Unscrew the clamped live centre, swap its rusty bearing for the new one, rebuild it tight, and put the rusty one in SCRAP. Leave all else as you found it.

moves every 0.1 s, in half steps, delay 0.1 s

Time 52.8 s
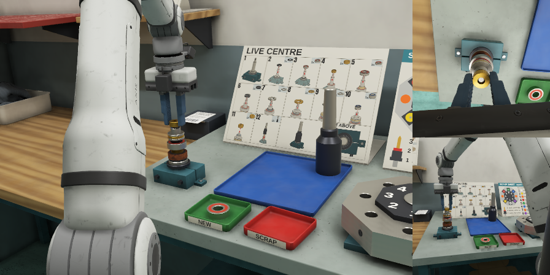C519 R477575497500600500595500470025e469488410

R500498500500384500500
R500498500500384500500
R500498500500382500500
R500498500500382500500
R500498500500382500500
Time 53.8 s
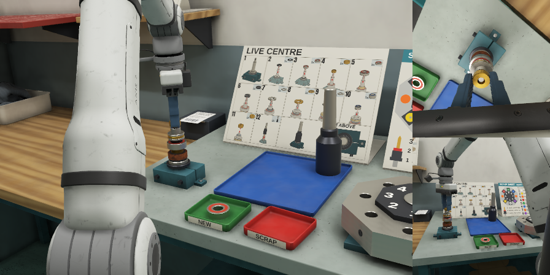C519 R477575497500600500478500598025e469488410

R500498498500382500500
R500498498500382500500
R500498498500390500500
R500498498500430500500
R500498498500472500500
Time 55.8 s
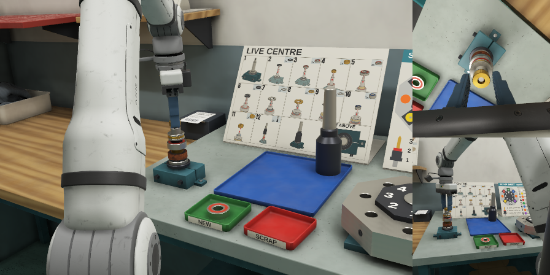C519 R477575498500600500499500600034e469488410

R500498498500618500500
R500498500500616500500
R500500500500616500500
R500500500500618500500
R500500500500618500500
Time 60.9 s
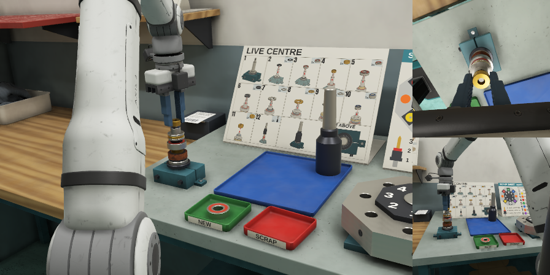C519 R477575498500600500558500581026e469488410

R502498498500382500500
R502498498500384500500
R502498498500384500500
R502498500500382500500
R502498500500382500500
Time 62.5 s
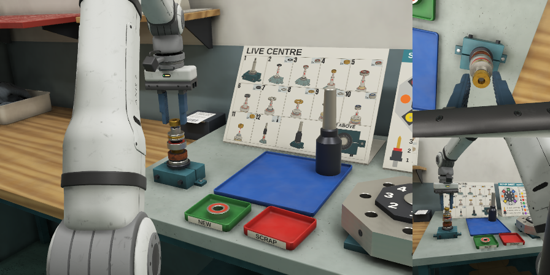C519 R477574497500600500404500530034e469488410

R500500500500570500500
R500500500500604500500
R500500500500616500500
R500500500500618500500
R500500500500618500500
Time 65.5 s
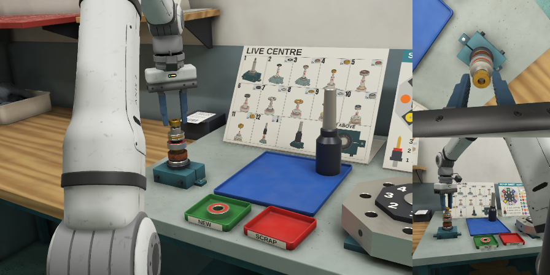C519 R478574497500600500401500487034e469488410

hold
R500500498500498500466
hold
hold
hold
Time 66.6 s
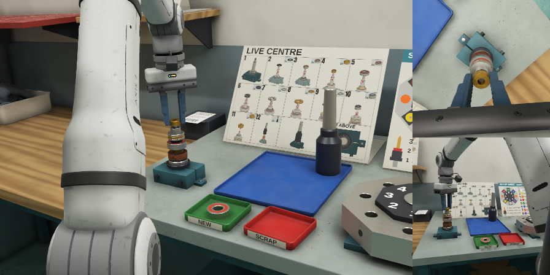C519 R478575497500600500409500459026e469488410

R500498500500386500500
R500498500500386500500
R500498500500386500500
R498498500500386500500
R498498500500386500500
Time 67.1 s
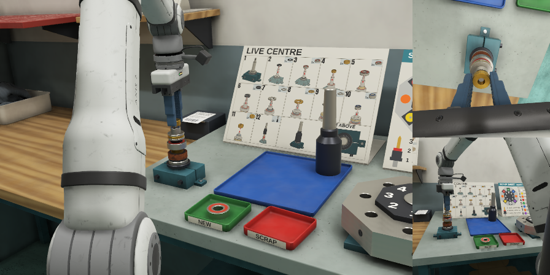C519 R478574497500600500486500401026e469488410

R498498500500386500500
R498498498500388500500
R498498498500388500500
R500498498500386500500
R500498498500386500500
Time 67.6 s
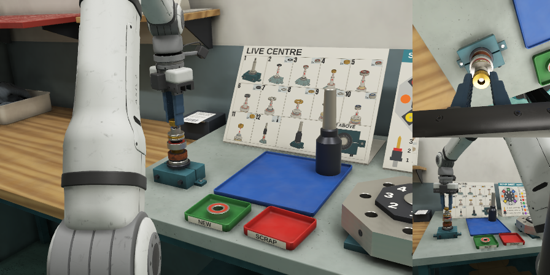C519 R478574498500600500569500428026e469488410

R500498498500386500500
R500498498500386500500
R500498498500386500500
R500498498500386500500
R502498498500386500500
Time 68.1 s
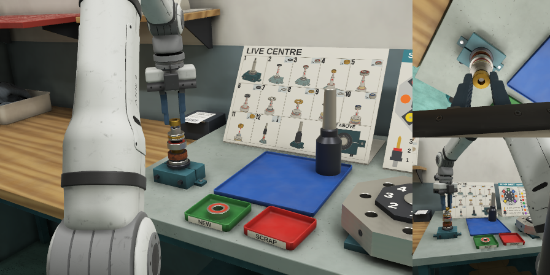C519 R477574498500600500598500521026e469488410

R502498498500386500500
R502498498500410500500
R502494498500454498500
R502492498
hold
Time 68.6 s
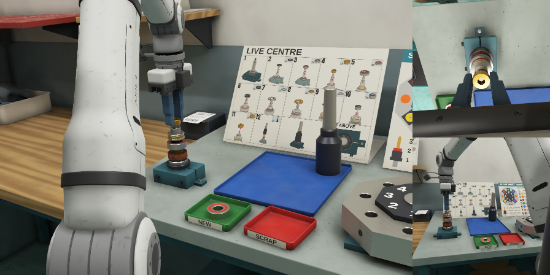C519 R477574498500600500552500585026e469487409

hold
hold
R500494500500508500500
R500486500500516500500
R500480500500520500500
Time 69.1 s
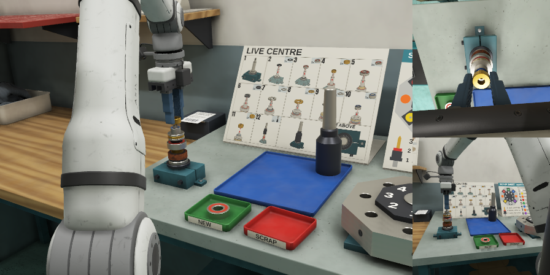C519 R478573497500600500554500584026e469487409

R500480500500522500500
R502482498500524500500
R508482496500524500500
R517484487500528500500
R527488480500534500500
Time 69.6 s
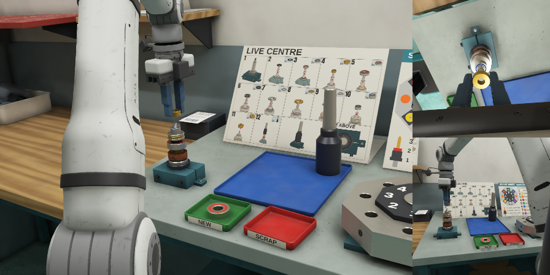C519 R478568497500600500569500572026e469487408

R535496474500538500500
R540502472500538500500
R540510470500538500500
R538514470500538500500
R536520472500538500500
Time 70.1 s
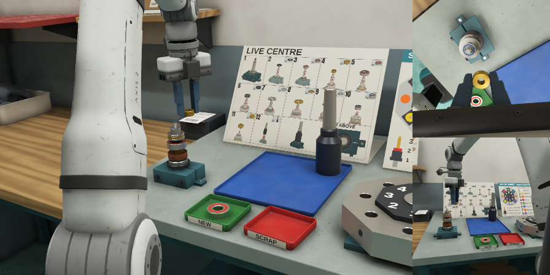C519 R488568490500600500590500543026e472484402

R535526476498538500500
R533532478498540500500
R529538478500540500500
R527542476500538500500
R527542478500538500500
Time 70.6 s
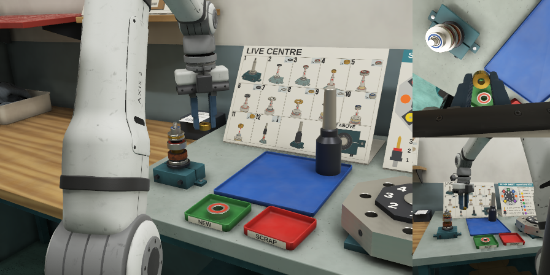C519 R496575484500600500599500512026e475484401

R529542480500538500500
R529544480500538500500
R527544478500538498500
R527544478500540498500
R527542478500540500500
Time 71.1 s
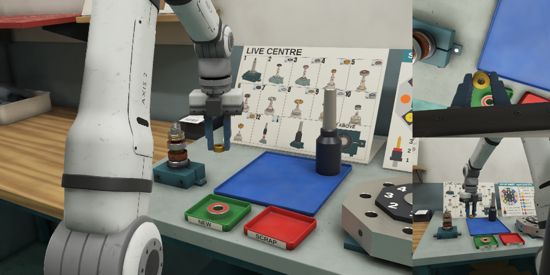C519 R503587479500600500598500478026e478484402

R527544480500538500500
R525552483500534500500
R521560483500530500500
R515560487500520500500
R506554494500510500500
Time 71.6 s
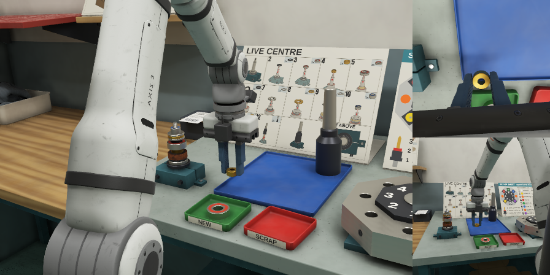C519 R510600474500600500585500448026e482487405

R500538498
R500524500
R500510500
hold
hold
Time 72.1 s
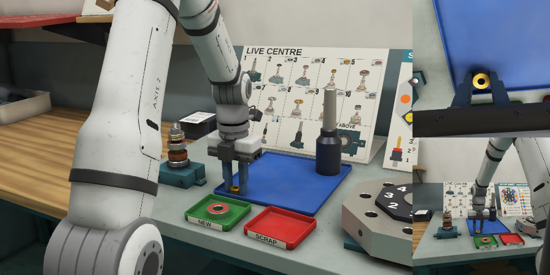C519 R510609474500600500583500444026e484489409

R500500500500500500510
R500500500500500500509
hold
hold
R500488500
R498470500
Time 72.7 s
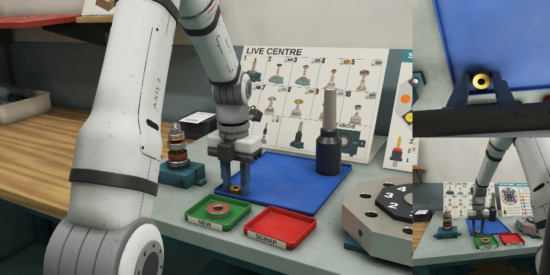C519 R510609474500600500583500444035e484490409

R490446507
R477428517
R464418528
R454416535
R450416537
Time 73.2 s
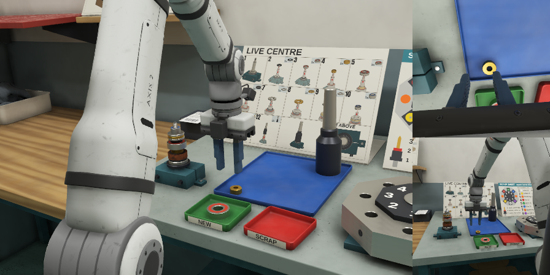C519 R505593478500600500583500444035e478485403

R448416539
R444420541
R438428546
R431446550
R423468556
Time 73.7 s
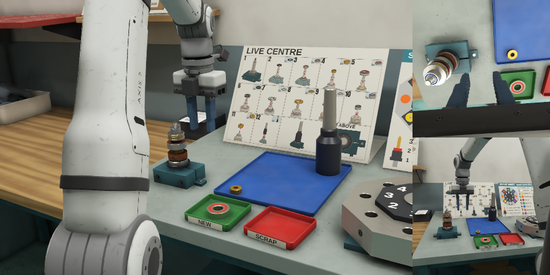C519 R492574487500600500583500444035e474484402

R431500550
R452534535
R477548517
R492544504
R498528500
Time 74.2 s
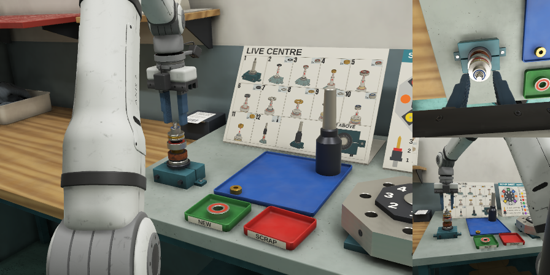C519 R478577497500600499583500444035e469488411

hold
hold
hold
R500500500502500500465
R500500500
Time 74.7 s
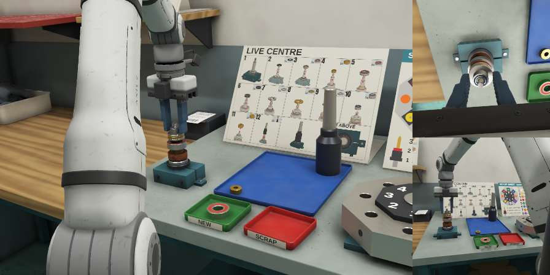C519 R478579497500600500583500444035e469488411

R500498500500500500500
R500498500
hold
hold
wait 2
R500478500
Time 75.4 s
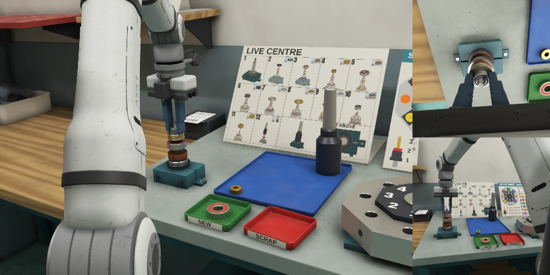C519 R477579497500600500583500444023e469488411

R502456498
R506440498
R518442493
R547464481
R578492468
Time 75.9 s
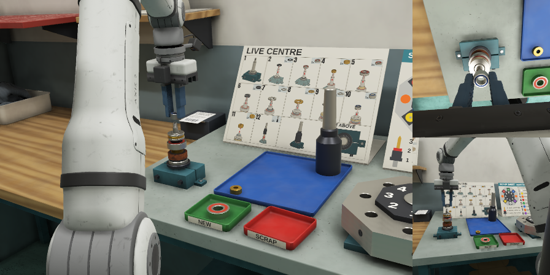C519 R480568496500600500583500444023e471486406

R592526463
R588552463
R576574466
R568584470
R565588472
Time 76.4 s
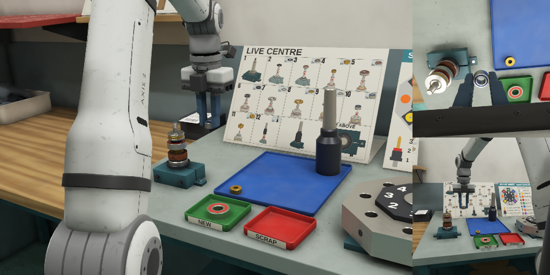C519 R501579487499600500583501444023e478486405

R563588472
R555586475
R543582482
R523572489
R510560493
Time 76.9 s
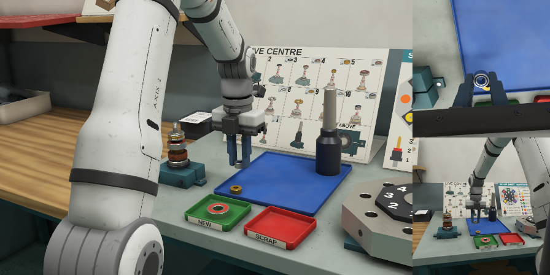C519 R514599482499600500583500444023e485490410

R502538498
R500524500
hold
hold
R498502500500500500510
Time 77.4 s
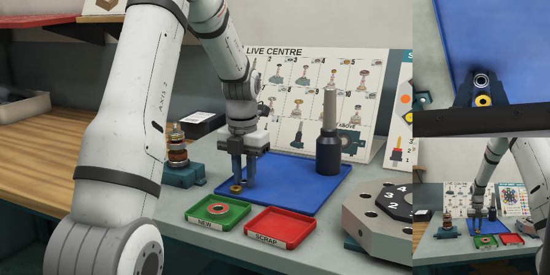C519 R516609481500600500583500444023e487493414

hold
hold
R500500500
R500496500
R498478502
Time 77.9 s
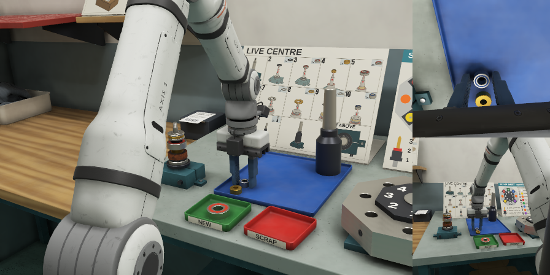C519 R516609481500600500583500444033e487493414

R494454504500500500519
R478430509
R461416516
R445410523
R437410526
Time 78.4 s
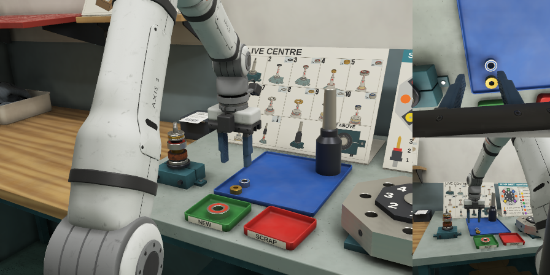C519 R510594484500600500583500444052e483489410

R435412528
R434414530
R426426532
R418442535
R410472537
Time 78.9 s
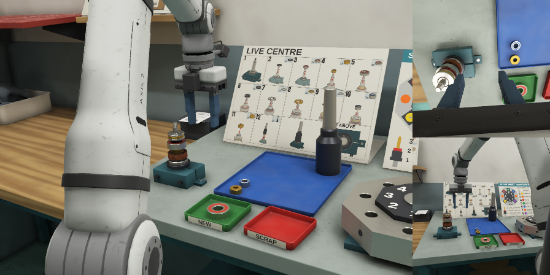C519 R490571492500600500583500444052e473486405

R414502535
R443540523
R476564509
R496564500
R500544500
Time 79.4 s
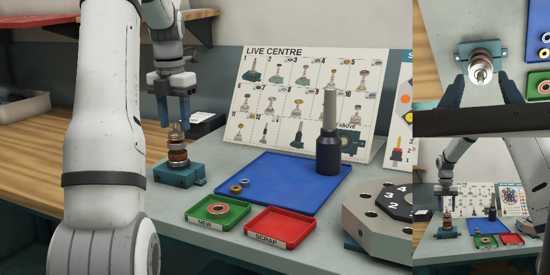C519 R478579497500600500583500444052e469488410

R500520500
R502506500
hold
hold
R500500498500500500460
R500500498500500500460
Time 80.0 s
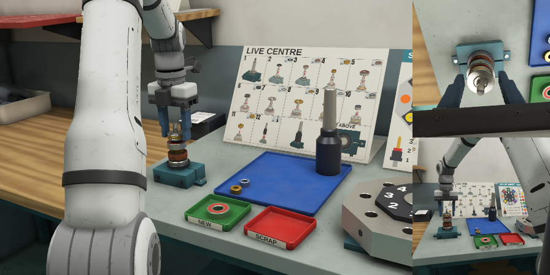C519 R478583497500600500583500444052e470489412

R500500500500500500460
R500498500500500500460
R500498500500500500460
hold
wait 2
R500478500
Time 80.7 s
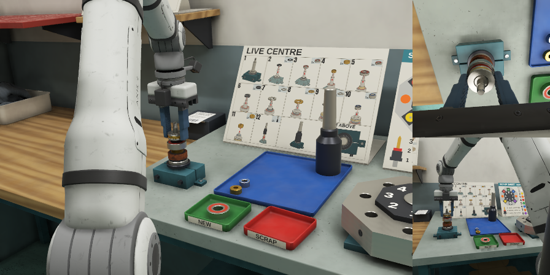C519 R477583497500600500583500444039e470489412

R502452500
R510430497
R522426497
R556452493
R589490487
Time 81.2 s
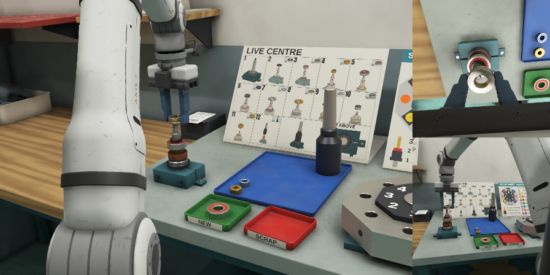C519 R479571497500600500583500444039e470487408

R603530484
R597552485
R585568485
R581578485
R579582486
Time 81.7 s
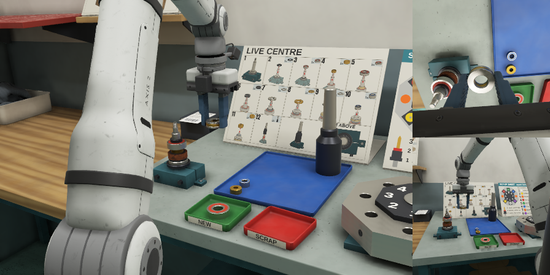C519 R505580493499600500583500444039e481490411

R575582488
R565578488
R553578489
R534572494
R516562497
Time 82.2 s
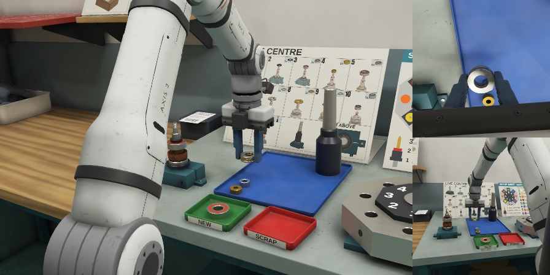C519 R521600490499600500583500444039e489495417

R504542500
R500524498
hold
R500502500
hold
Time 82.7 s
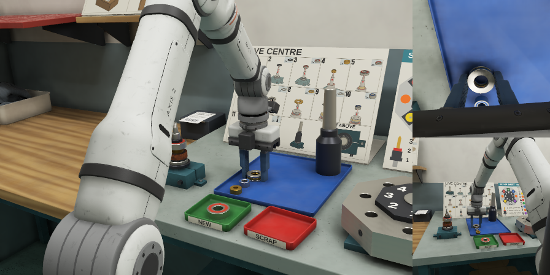C519 R523610490500600500583500444039e491499420

hold
R500502500500500500510
R500502500500500500509
hold
hold
R500488500
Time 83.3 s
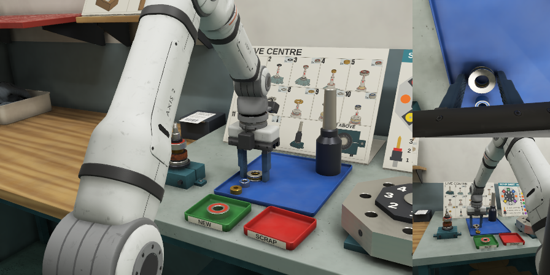C519 R523610490500600500583500444048e491499421

R496466500
R480438503500500500494
R456418506
R438410509
R427410512
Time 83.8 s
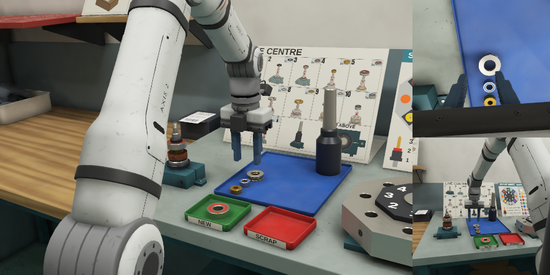C519 R517596491500600500583500444042e488495416

R423412512
R421412512
R417418515
R407430515
R399458516
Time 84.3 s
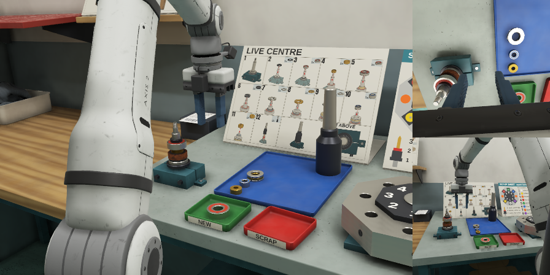C519 R496574494500600500583500444042e477488409

R397488516
R419526513
R458562506
R490574501
R500560500
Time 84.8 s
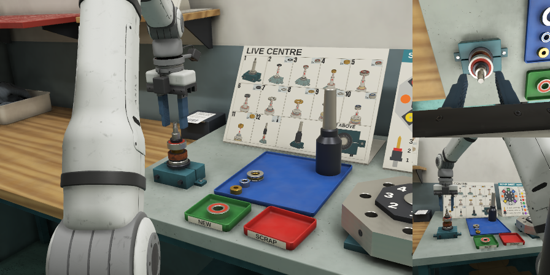C519 R477579497500600500583500444042e469488410

R500534500
R500514500
hold
hold
R500498500500500500460
R500498500500500500460
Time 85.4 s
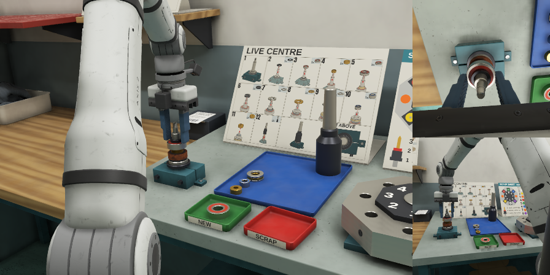C519 R477585497500600500583500444042e470490413

R500498500500500500460
R500500498
hold
hold
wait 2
R500478500
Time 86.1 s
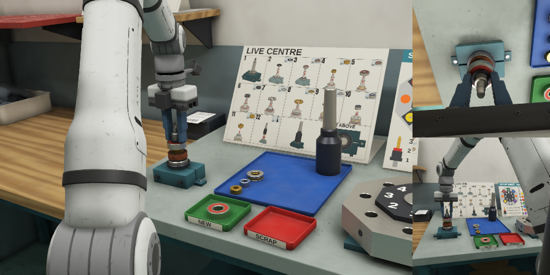C519 R477585497500600500583500444029e470489413

R500454500
R502430500
R508424502
R540440504
R574468504
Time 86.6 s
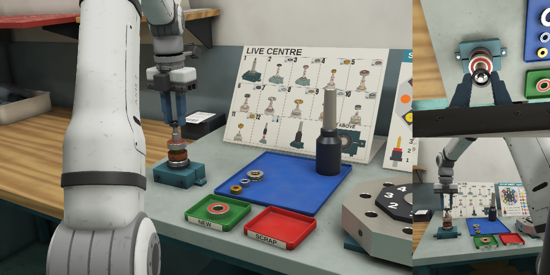C519 R478573497500600500583500444029e469487409

R596504505500500500500
R601530506
R595550507
R588564505
R582570505
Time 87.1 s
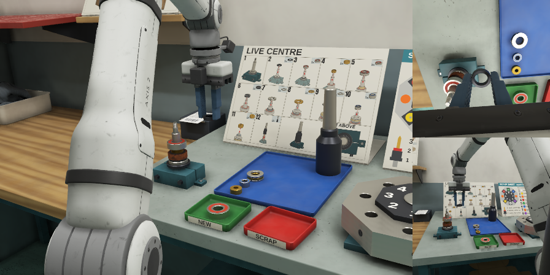C519 R500574499499600500583500444029e478490413

R580572503
R582572505
R580572503
R566572504
R548570501
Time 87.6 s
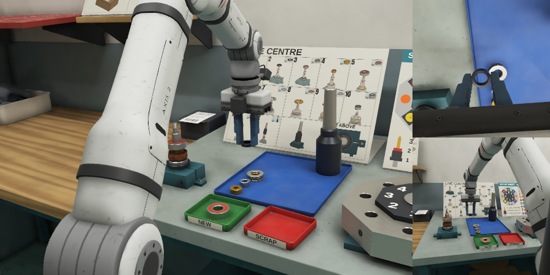C519 R523595500499600500583500444029e491501423

R526564501
R510554499
R502538500
R500522500
hold
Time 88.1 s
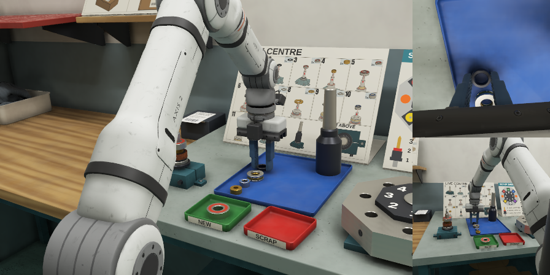C519 R529608501500600500583500444028e495505427

hold
R498504498500500500510
hold
hold
hold
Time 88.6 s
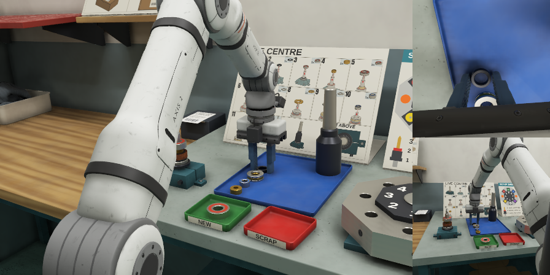C519 R528609500500600500583500444038e495506427

R500496500
R498478500
R492454500500500500520
R470430500
R446420497
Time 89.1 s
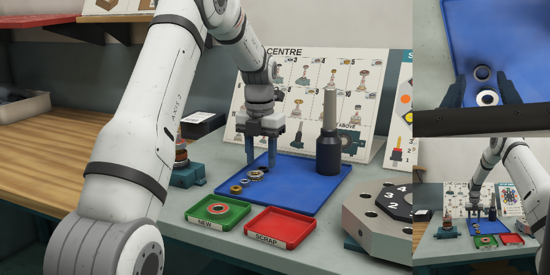C519 R527603500500600500583500445052e494504426

R428418494
R420420495
R418422495
R416424495
R414426495
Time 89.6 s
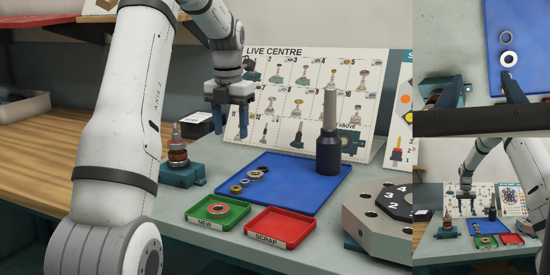C519 R508583499500600500583500444059e483494417

R410432495
R404450495
R399472494
R414508495
R436542496
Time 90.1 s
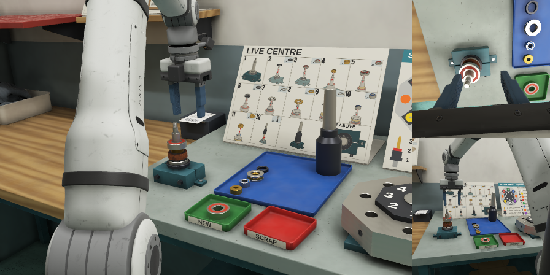C519 R484570498500600500583500445059e472488409

R468570498
R488578499
R500564498
R500544498
R500522500
